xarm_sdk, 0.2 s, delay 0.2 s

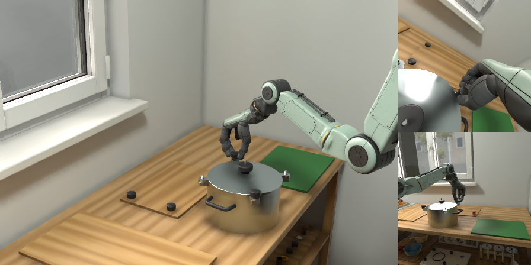R 659 -4 938, 0 0 -100, 100 6 0, 21, tips 20 36 149, 31 76 149, 8 77 149, -13 50 68. Base. Camera -447 1210 1662, 67 -64 -37, -68 -73 2
arm.set_servo_cartesian([658.6, -3.6, 938.3, 179.9, 0.0, 93.4])
arm.set_gripper_position(158)
arm.move_thumb(20.1, 36.1, 148.7)
arm.move_index(31.0, 76.1, 149.4)
arm.move_middle(8.3, 77.3, 149.5)
arm.move_ring(-13.2, 50.3, 68.3)
base.move(0.0, 0.0, 0.0)

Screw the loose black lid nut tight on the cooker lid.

arm.set_servo_cartesian([659.1, -4.4, 938.1, 179.8, 0.3, 64.2])
arm.set_gripper_position(48)
arm.move_thumb(20.7, 43.7, 146.0)
arm.move_index(30.1, 71.9, 148.2)
arm.move_middle(8.1, 73.8, 147.7)
arm.move_ring(-13.2, 51.8, 67.9)
base.move(0.1, 0.0, 0.0)
